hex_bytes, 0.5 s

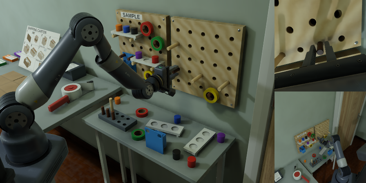R 130 533 1132, 67 1 74, 0 100 -1, 26. Camera 793, -4 48 87, 100 8 0

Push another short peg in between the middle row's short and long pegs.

7DC82963D7BE814818C44
